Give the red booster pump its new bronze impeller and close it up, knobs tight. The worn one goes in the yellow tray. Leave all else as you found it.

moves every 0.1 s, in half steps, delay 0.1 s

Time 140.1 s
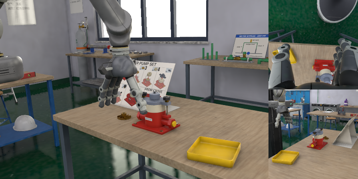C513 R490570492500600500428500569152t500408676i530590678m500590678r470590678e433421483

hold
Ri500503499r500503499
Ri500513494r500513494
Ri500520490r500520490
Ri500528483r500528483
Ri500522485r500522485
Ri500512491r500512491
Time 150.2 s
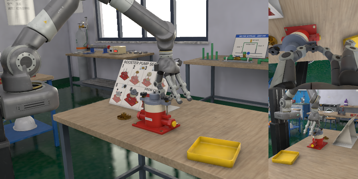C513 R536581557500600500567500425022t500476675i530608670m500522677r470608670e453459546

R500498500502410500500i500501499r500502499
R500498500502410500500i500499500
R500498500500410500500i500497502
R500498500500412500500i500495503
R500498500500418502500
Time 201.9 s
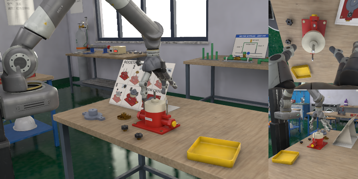C513 R523582570500600500571500571113t500431676i530625656m500567678r470622659e454454531

R498542500
R498528498
R500514498
hold
hold
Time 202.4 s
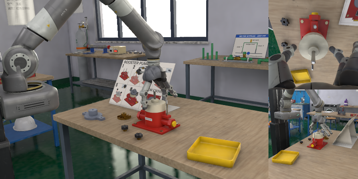C513 R523592570500600500570500571113t500431676i530625656m500567678r470622659e459458533

hold
Rt500504500m500496500r500502498
Rt500512500m500488500
Rm500488500
Rt500509500m500495500r500503497
Rt500495500
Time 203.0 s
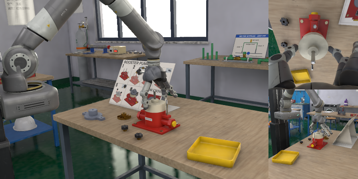C513 R523592570500600500570500571097t500438676i530625656m500559678r470621660e459458533

Rt500500501i500497503m500489500r500502498
Rt500507500i500494505m500480499r500498501
Rt500513500i500493506m500475498r500494504
Ri500492506r500493505
R498496498t500516499i500492506m500473497r500495503
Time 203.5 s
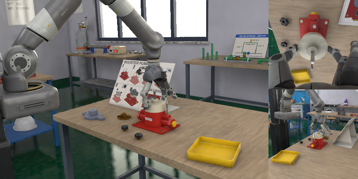C513 R523592570500600500570500571094t500438676i530619661m500556678r470613667e459458533

R498488500i500492506r500498501
R498474500i500492505r500501499
R498458500i500492505r500503498
R500442500i500492505
R500428500i500492505
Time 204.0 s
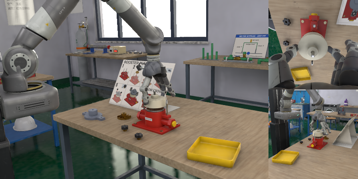C513 R523585570500600500570500571094t500439676i530607670m500556678r470604673e456455532

R500420500t500515500i500492504
R500422496i500492504
R503430484
R505444465
R511472435
